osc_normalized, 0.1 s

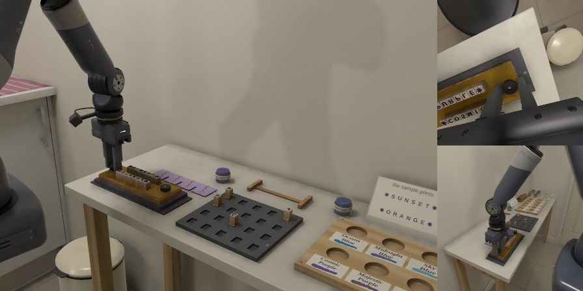R 427 115 46, 0 0 -100, -2 100 0, 29. Camera -95 -801 493, 66 66 -36, 71 -70 1

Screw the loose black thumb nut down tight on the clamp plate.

[0.000, -0.002, -0.005, -0.001, 0.001, -0.048, 0.64]
